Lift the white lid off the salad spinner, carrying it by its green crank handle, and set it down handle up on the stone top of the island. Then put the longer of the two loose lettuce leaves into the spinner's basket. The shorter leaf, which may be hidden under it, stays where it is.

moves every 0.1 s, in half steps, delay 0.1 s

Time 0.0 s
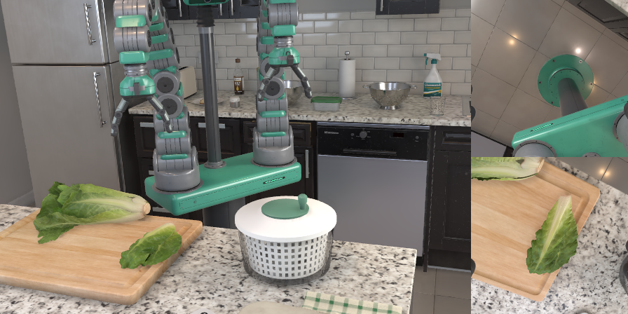C518 R432597625500600500599500511126t500425646i512574647m488574647e433523688 L534591681500600500401500489126t500575645i512426647m488426647e534522744

hold
R504502499t500506500i500494500m500494500 L505500503
R511504496498502500500t500512500i500489500m500489500 L513500507
R524506491496504501500t500511500i500489500m500489500 L525500515
R540510484494504501500t500509499i500490499m500490499 L540500524
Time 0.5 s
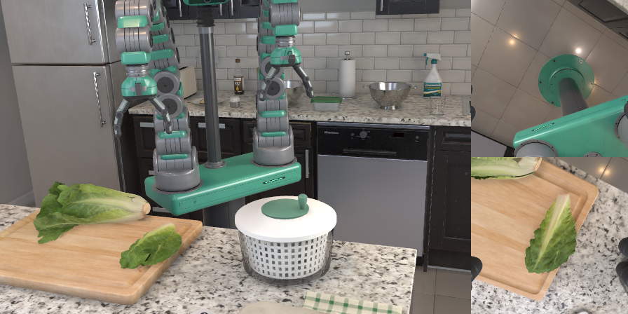C518 R433598625500600499599500510115t500434646i512565647m488565647e434523688 L536591682500600500401500489126t500575645i512426647m488426647e535521745

R558514477490506500500t500507500i500489500m500489500 L558500534
R573516472485510501500t500506500i500489500m500489500 L573500543
R584520468483512503500t500506500i500488500m500488500 L580500551
R588524469484510501500t500506500i500489500m500489500 L584500551
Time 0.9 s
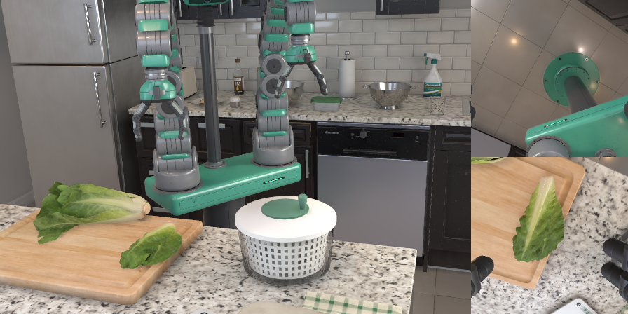C518 R447601619498600491600502504093t500443646i512552647m488552647e442524688 L550591691500600500401500489126t500575645i512426647m488426647e542520752

R591524465484510501500t500507500i500489500m500489500 L584500549
R593522466484512501500t500508500i500488500m500488500 L582498549e551502541
R593522466484512501500t500509500i500495500m500495500 L574498546
R593522466482512500500t500509500i500495500m500495500 L562500537
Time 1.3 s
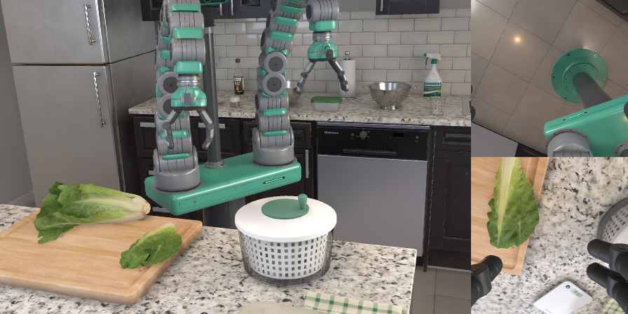C518 R467606611495598480600504495071t500451646i512539647m488539647e457527687 L568591702499600500401499489126t500575645i512426647m488426647e553520762

R593522464482512500500t500509500 L545500527
R593522466484510501500t500504500i500499500m500499500 L527500518
R593522464482510500500t500507499i500491499m500491499 L515500509
R591522463481512502500t500502500i500499500m500499500
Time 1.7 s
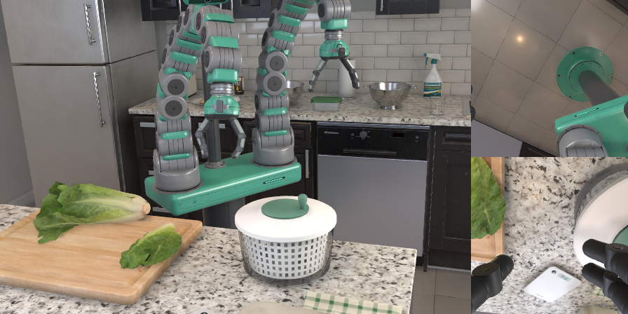C518 R487611603492595469599504486060t500460646i512536647m488536647e474533685 L577591707500600500401500489126t500575645i512426647m488426647e559521767

R591524465483512503500t500507499i500495499m500495499
R593524466484510501500t500501500i500503500m500503500
R595522464482510500500
R593524464482510500500
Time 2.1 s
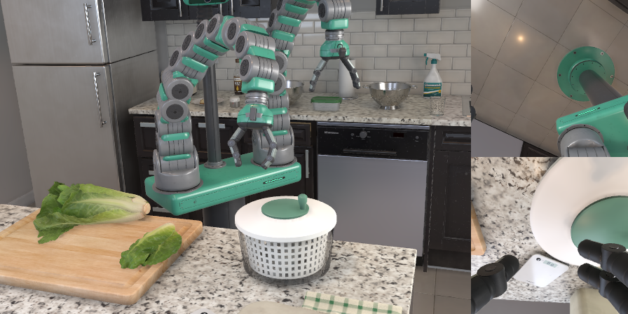C518 R507616595486590458597504477052t500465645i512533646m488533646e491542683 L577591707500600500401500489126t500575645i512426647m488426647e559521767

R589524465484510501500
R586520466484510501500
R575522470486510499500
R560516475488508500500
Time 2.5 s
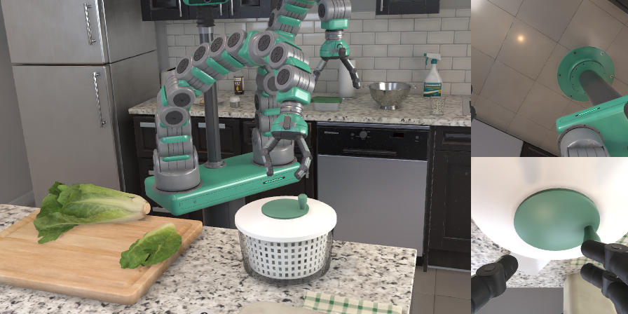C518 R526621588481584449595502468055t500464645i512535646m488535646e505554677 L577591707500600500401500489126t500575645i512426647m488426647e559521767

R544510482490504500500
R525506489494502499500
R513504495e502516492
hold
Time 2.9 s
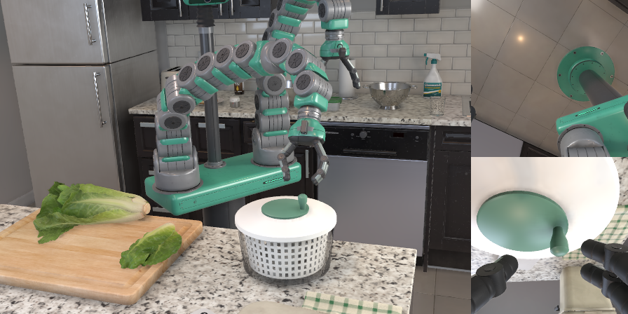C518 R535623584479581445594500465055t500464645i512535646m488535646e510561672 L577591707500600500401500489126t500575645i512426647m488426647e559521767

hold
hold
Rt500501500
R501504494t500505500i500495500m500495500
R502512488
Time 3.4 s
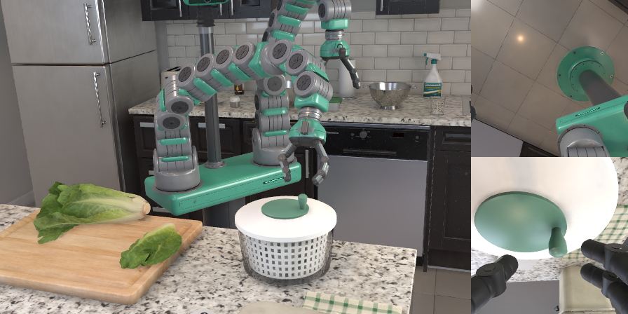C518 R535623584479581445594500465055t500464645i512535646m488535646e510562672 L577591707500600500401500489126t500575645i512426647m488426647e559521767

R502522482t500505500i500495500m500495500
R501530476t500505500i500495500m500495500
R497532473t500505500i500495500m500495500
R496530477t500505500i500495500m500495500
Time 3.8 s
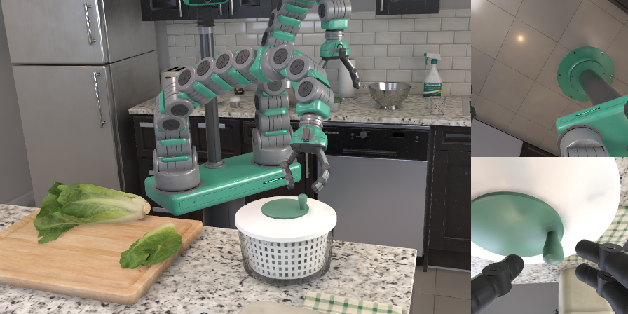C518 R535628580479581445594500465044t500469645i512530646m488530646e510566667 L577591707500600500401500489126t500575645i512426647m488426647e559521767

R495524483t500505500i500495500m500495500
R496518491t500505500i500495500m500495500
R497510495t500505500i500495500m500495500
Rt500505500i500495500m500495500
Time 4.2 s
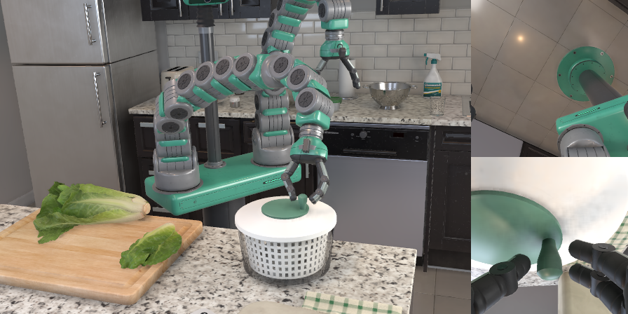C518 R534633576479581445594500465031t500476645i512524646m488524646e510569664 L577591707500600500401500489126t500575645i512426647m488426647e559521767

Rt500505500i500495500m500495500
Rt500505500i500495500m500495500
Rt500505500i500495500m500495500
Rt500505500i500495500m500495500
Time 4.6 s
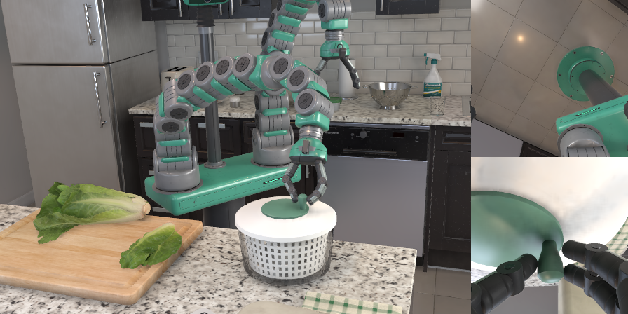C518 R534633576480581445594500465020t500482645i512518646m488518646e510569664 L577591707500600500401500489126t500575645i512426647m488426647e559521767

Rt500499500i500495500m500498500
Rt500499500i500495500m500500499
Ri500495500m500500499
Ri500495500
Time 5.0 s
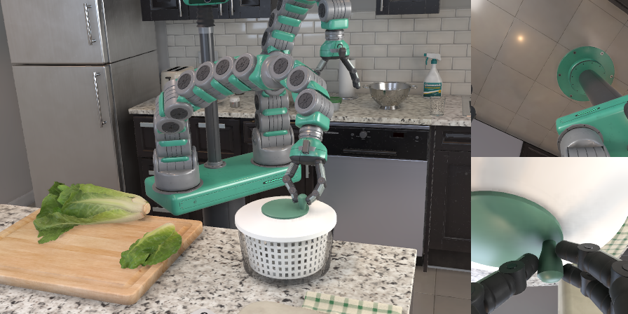C518 R534633576480581445594500465016t500482646i512513647m488517647e510569664 L577591707500600500401500489126t500575645i512426647m488426647e559521767

Rt500507498i500496499m500496499
R500498500t500518492i500489494m500487495
R500492500t500527486i500481490m500480492
R500482500i500480490
R500470500i500479490m500481492
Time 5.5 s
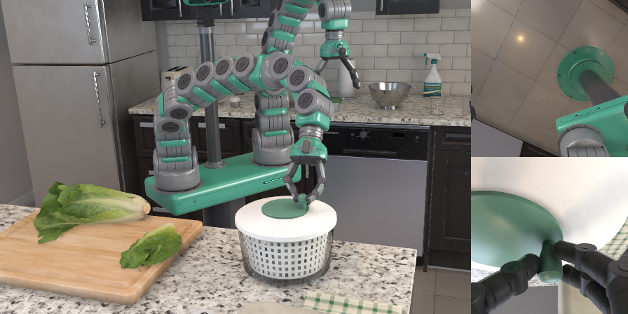C518 R534633576480581445594500465012t500484645i512511647m488515646e509569663 L577591707500600500401500489126t500575645i512426647m488426647e559521767

R500462500t500528485i500477488m500479491
R498466500t500530482i500475486m500477489
R500476500
R500486500
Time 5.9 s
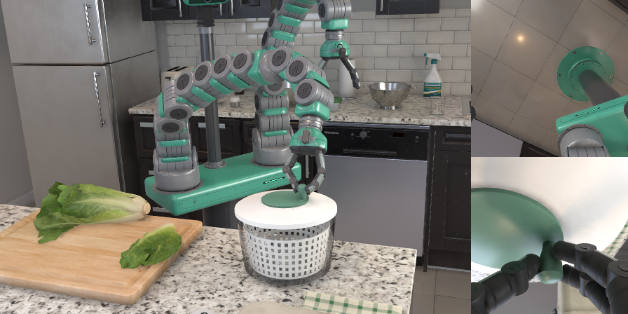C518 R534626576480581445594500465011t500485645i512511646m488514646e508566663 L577591707500600500401500489126t500575645i512426647m488426647e559521767

hold
R500498500500500502500
hold
R500498500
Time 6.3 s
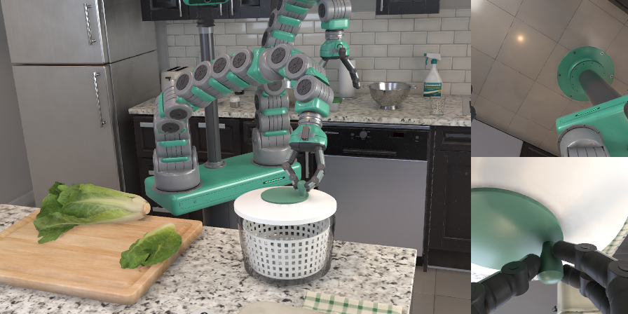C518 R534624576480581445594500465011t500485644i512511646m488515646e508566663 L577591707500600500401500489126t500575645i512426647m488426647e559521767

R491498496
R479498492
R459496480
R441494470502500500500
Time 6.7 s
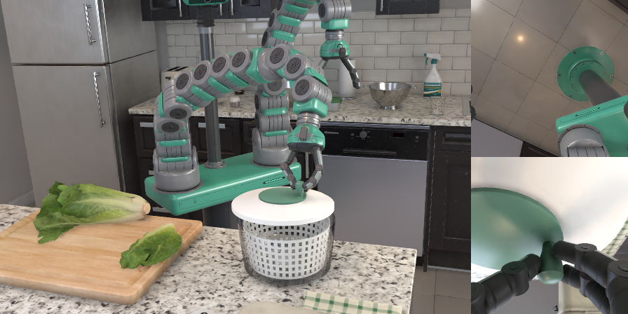C518 R532624575479581445594500465011t500485644i512511646m488515646e507565663 L577591707500600500401500489126t500575645i512426647m488426647e559521767

R422496462
R411494458502500500500
R406490452502500498500
R404494452
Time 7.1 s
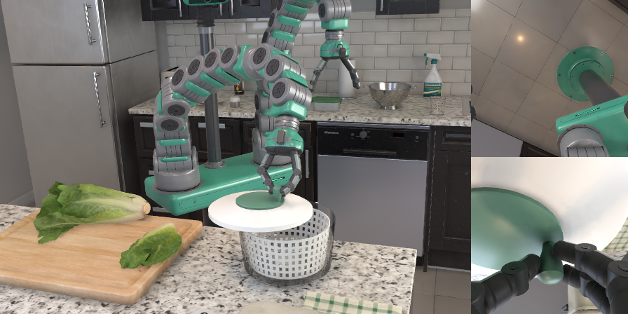C518 R516623567480582446594500465011t500485644i512511646m488515646e499561659 L577591707500600500401500489126t500575645i512426647m488426647e559521767

R404494452502500500500
R405494452502500500500
R404500452
R404504452500500500500
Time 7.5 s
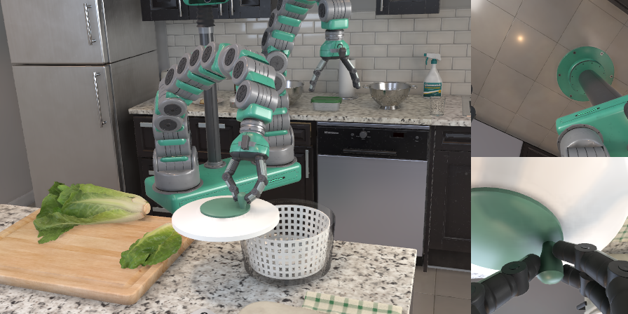C518 R495623556481583448594500465011t500485644i512511646m488515646e486558651 L577591707500600500401500489126t500575645i512426647m488426647e559521767

R405508452502500500500t500529484i500474485
R404510452
R407516455500500500500
R405520454
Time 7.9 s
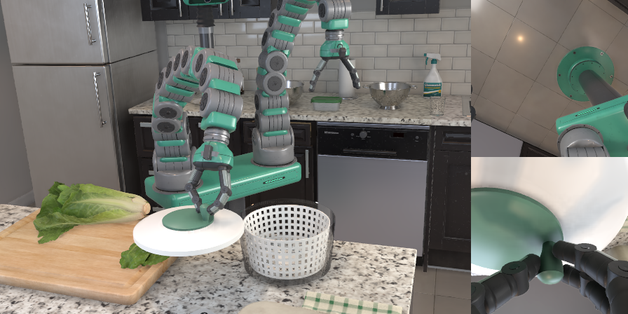C518 R474624545481584449594500465011t500485644i512511646m488515646e472558642 L577591707500600500401500489126t500575645i512426647m488426647e559521767

R407524453
R407528455
R411530456
R411532456
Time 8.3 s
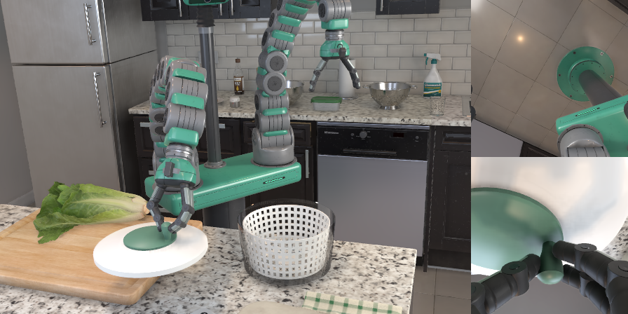C518 R453630535482584449594499465010t500485644i512511646m488515646e458563633 L577591707500600500401500489126t500575645i512426647m488426647e559521767

R411536456
R411536456e433550458
R411538456e431554458
R411540456500500500500e433554456
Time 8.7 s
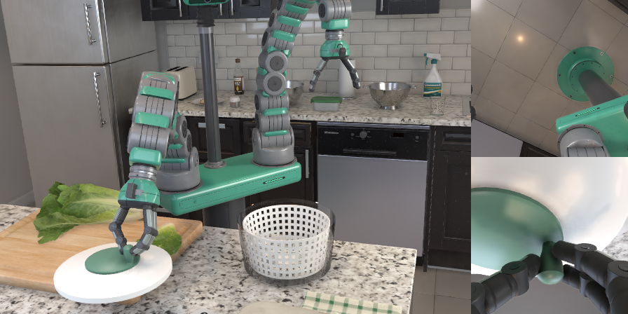C518 R433638525482584449594499465010t500485644i512511646m488515646e444572623 L577591707500600500401500489126t500575645i512426647m488426647e559521767

R413538458 L500500500
R417540459
R437546467
R460556478
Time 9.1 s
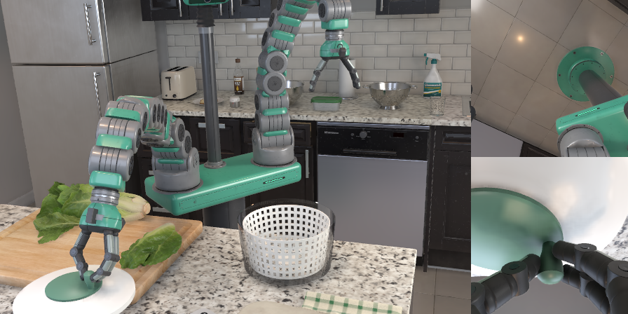C518 R413647515482585450594499465010t500485644i512511646m488515646e429585613 L577591707500600500401500489126t500575645i512426647m488426647e559521767

R480558490
R493558496
R500550502
R502536500
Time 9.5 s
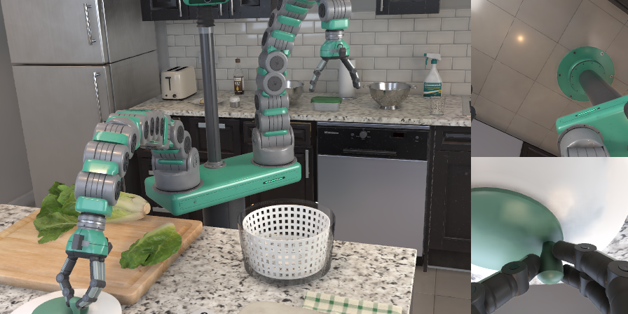C518 R408660512482584450594499465010t500485644i512511646m488515646e425594610 L577591707500600500401500489126t500575645i512426647m488426647e559521767

R502524500
R502518502
R500508502
hold
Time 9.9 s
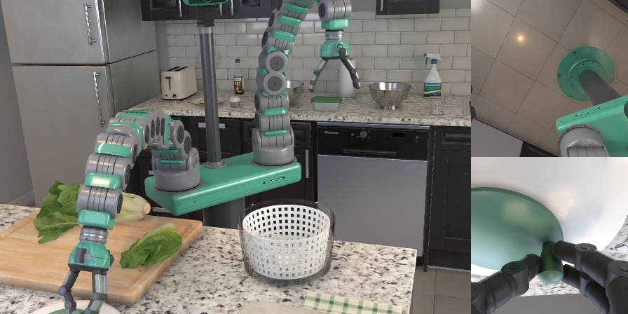C518 R408666512482584449594499465010t500485644i512511646m488515646e425596610 L577591707500600500401500489126t500575645i512426647m488426647e559521767

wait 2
Rt500515493i500486493m500487495
R500498500t500501500i500499500m500499500
R500496500t500499500i500501500m500501500
R500494500t500499500i500502500m500501500
R502486502t500498499i500503500m500501499
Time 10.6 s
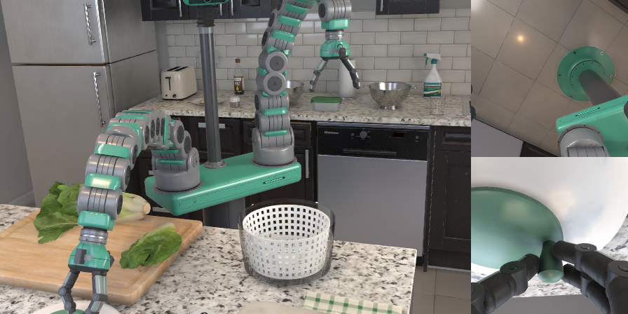C518 R408666512482584449594499465013t500483645i512511647m488516647e425596609 L577591707500600500401500489126t500575645i512426647m488426647e559521767

R503476507t500498499i500504500m500502499
R504458513t500491500i500512500m500509500
R506442520t500486501i500517500m500514501
R511432535504500499500t500482501i500520500m500518501
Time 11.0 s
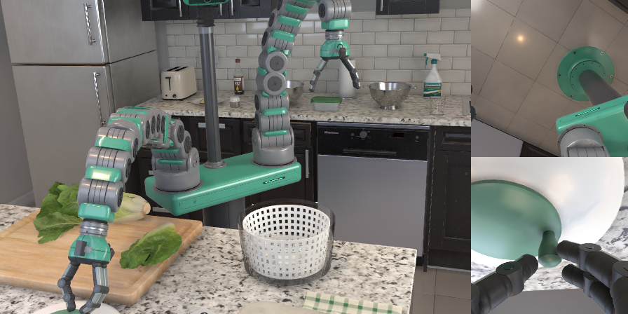C518 R408661513482584449594499465021t500480644i512516647m488520646e426592611 L577591707500600500401500489126t500575645i512426647m488426647e559521767

R516434554507500497500t500481500i500520500m500518500
R522456576511500496500t500481500i500519500m500519500
R525478591515498495500t500482500i500519500m500518500
R527494597517498495500t500489500m500512500
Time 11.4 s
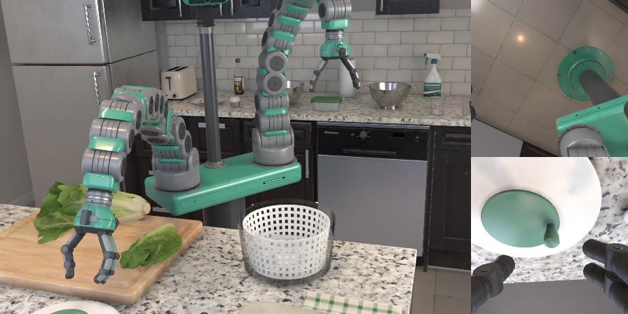C518 R411648525483586452594499465065t500458645i512539647m488541647e429576620 L577591707500600500401500489126t500575645i512426647m488426647e559521767

R529498600517500495500
R531500602518500493500
R531502602520498494500
R529500602519498496500
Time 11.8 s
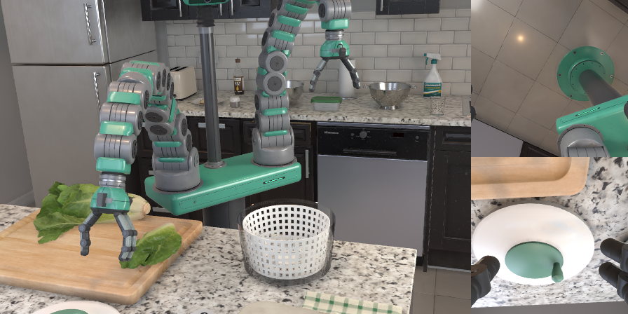C518 R418647547487592462594499466088t500447645i512552647m488552647e434563633 L577591707500600500401500489126t500575645i512426647m488426647e559521767

R527502601519498496500
R527500601518500493500
R529502600518500493500
R531502602520498494500
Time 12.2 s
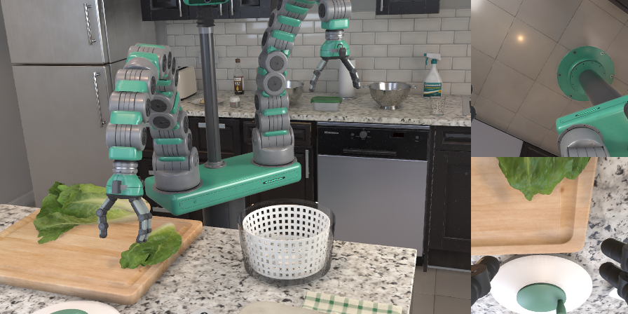C518 R424647570491596473594500466088t500447645i512552647m488552647e437554646 L577591707500600500401500489126t500575645i512426647m488426647e559521767

R529502600520498494500e519474547
R527502601517500495500e519476549
R527502599517500495500e514476550
R529510602517498495500
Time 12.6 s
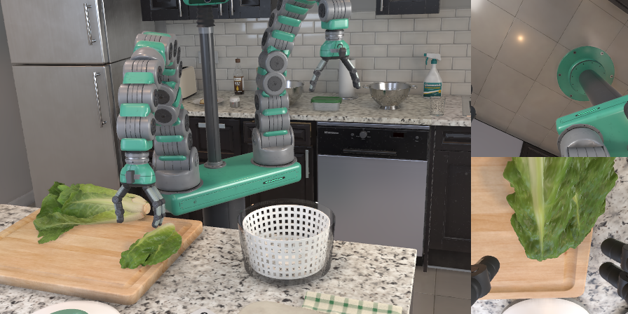C518 R430648592495599484594500467088t500447645i512552647m488552647e441547658 L577591707500600500401500489126t500575645i512426647m488426647e559521767

R529512600513498496500
R529520600511500496500
R528520595
R522522586506500499500
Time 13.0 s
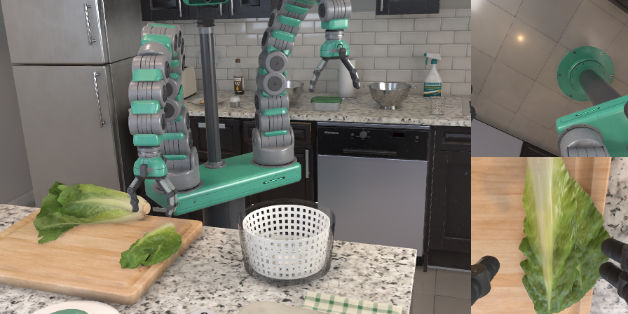C518 R436651614498600492595500468088t500447645i512552647m488552647e444544670 L577591707500600500401500489126t500575645i512426647m488426647e559521767

R519520569
R513516546
R509512528
R503506515
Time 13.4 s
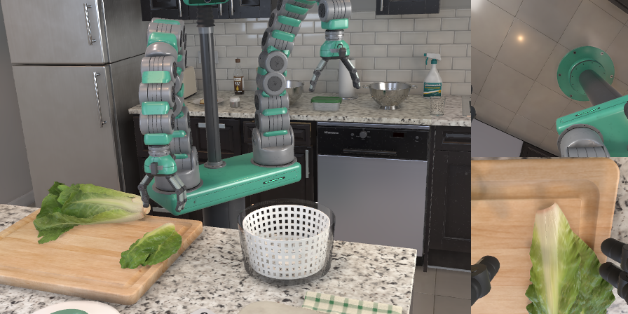C518 R440655630498600494595500468088t500447645i512552647m488552647e446543680 L577591707500600500401500489126t500575645i512426647m488426647e559521767

hold
hold
hold
R499506496t500506500i500498500m500498500
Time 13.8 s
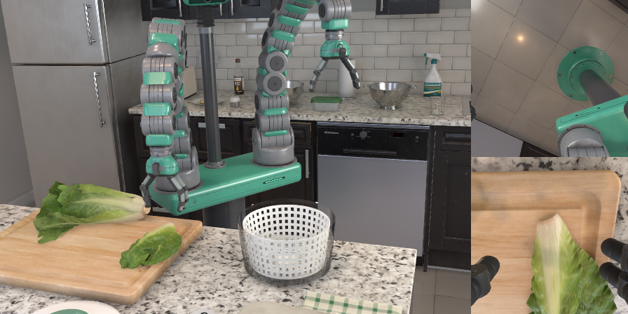C518 R441656632498600495595500468088t500447645i512552647m488552647e447543681 L577591707500600500401500489126t500575645i512426647m488426647e559521767

R500514490500498500500t500509500i500496500m500496500
R499528484t500507500i500495500
R498540477t500502500i500495500m500496500
R496546477t500499500i500495500m500496500
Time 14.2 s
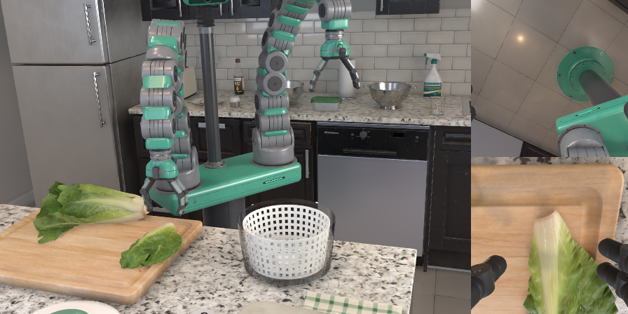C518 R441659629498600495595500469078t500454645i512549647m488549647e446545678 L577591707500600500401500489126t500575645i512426647m488426647e559521767

R498544481t500499500i500495500m500496500
R498534487t500501500i500495500m500495500
R498520491498498500500t500502500i500495500m500495500
R499508496t500503500i500495500m500495500
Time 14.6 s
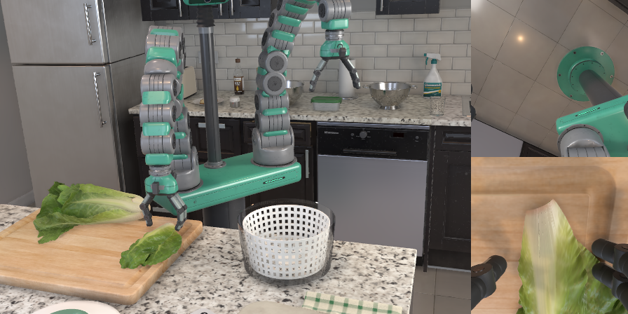C518 R440668625498600496595500469074t500454645i512544647m488545647e445550669 L577591707500600500401500489126t500575645i512426647m488426647e559521767

Rt500505500i500495500m500495500
Ri500495500m500495500
Rt500505500i500495500m500495500
Rt500505500i500495500m500495500
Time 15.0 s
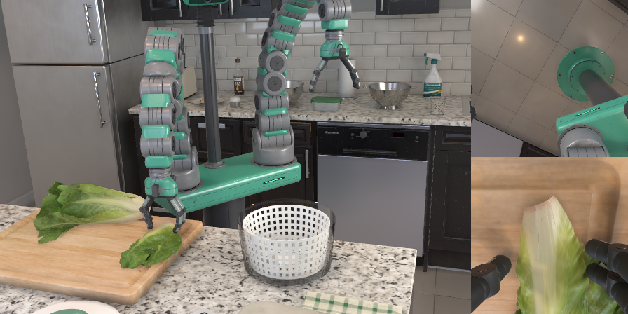C518 R440669625498600495595500469063t500458645i512538647m488539647e445551669 L577591707500600500401500489126t500575645i512426647m488426647e559521767

Rt500505500i500495500m500495500
Rt500505500i500495500m500495500
Rt500505500i500495500m500495500
Rt500505500i500495500m500494500
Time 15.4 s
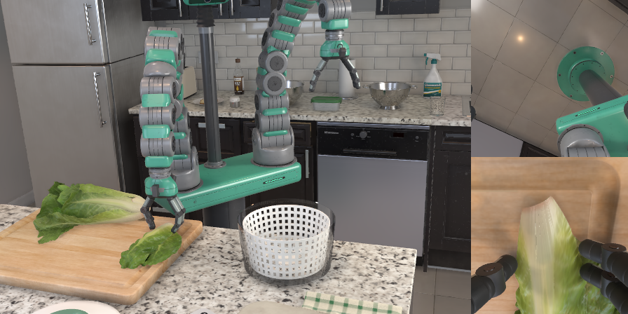C518 R440669625498600495595500469052t500464645i512532647m488534647e445551669 L577591707500600500401500489126t500575645i512426647m488426647e559521767

Rt500505500i500495500m500494500
Rt500505500i500495500m500494500
Rt500505500i500494500m500494500
R500502500t500505500i500495500m500494500
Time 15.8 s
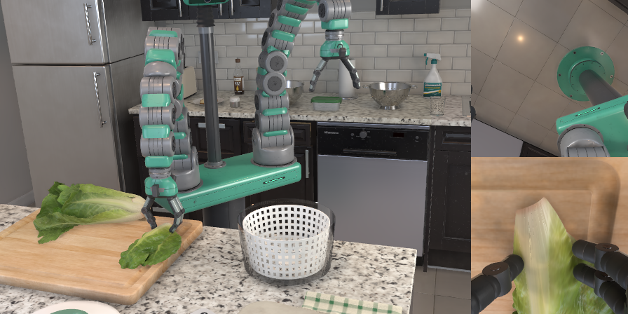C518 R440669625498600495595500469041t500469646i512527647m488528647e445551669 L577591707500600500401500489126t500575645i512426647m488426647e559521767

Rt500505500i500495500m500494500
R500500500t500505500i500494500m500494500
Rt500505500i500494500m500493500
Rt500506500i500494500m500493500
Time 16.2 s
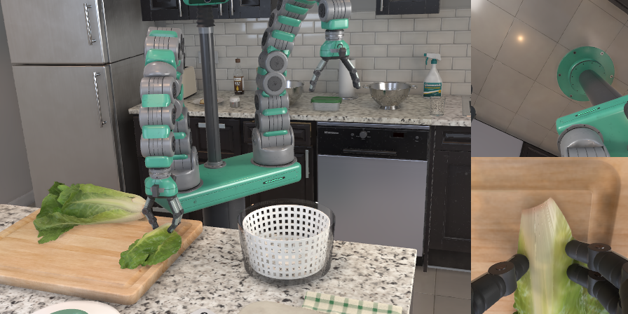C518 R440669625498600495595500469030t500474646i512521647m488522647e445551669 L577591707500600500401500489126t500575645i512426647m488426647e559521767

Rt500506500i500494500m500493499
R500500500500502500500t500506500i500494500m500492499
R500502500500504500500t500507499i500494499m500492499
R500502500500506500500t500508499i500493499m500493499
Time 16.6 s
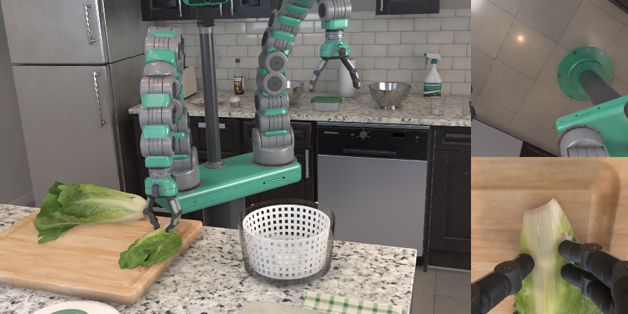C518 R440669625498600495595500469021t500478646i512515647m488516647e445551669 L577591707500600500401500489126t500575645i512426647m488426647e559521767

R500500500500506500500t500507499i500493499m500493499
R500500500500504500500t500507499m500493499
R500502500500504500500t500507499i500495500m500493499
R500502500500506500500i500495500m500492499
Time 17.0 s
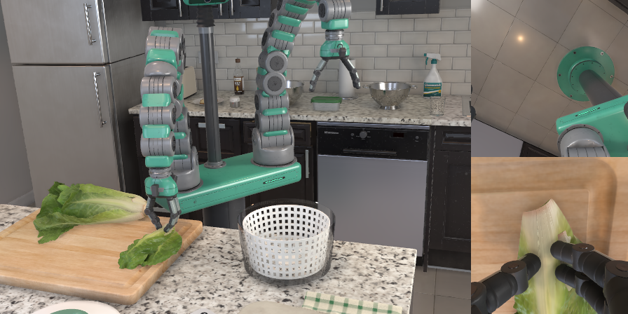C518 R440669625498600495594500465009t500484646i512508647m488512648e446551669 L577591707500600500401500489126t500575645i512426647m488426647e559521767

R500502500500506500500t500504500i500495500m500492499
R500502500500504500500t500501499i500494499m500491498
R498502500500504500500t500505499i500497499m500495498
R498498500t500509496i500494497m500493496
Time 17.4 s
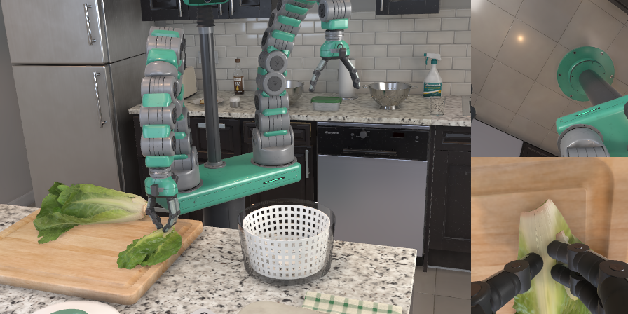C518 R440669625498600495592500462004t500485647i512506648m488507648e446551669 L577591707500600500401500489126t500575645i512426647m488426647e559521767

R500492500t500513495i500492496m500491496
R500482498502502500500t500512495i500492496m500491496e511492506
R499470496
R497450493500502500500i500495498
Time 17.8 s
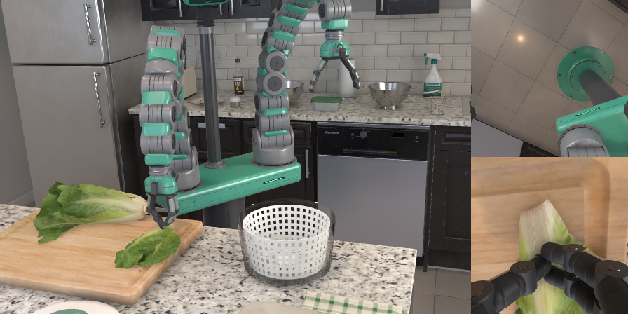C518 R440667625498600495592500460000t500493644i512501645m488501645e447550670 L577591707500600500401500489126t500575645i512426647m488426647e559521767

R498432491500504500500
R496422489500506500500
R496416487i500496498
R496420487500504500500
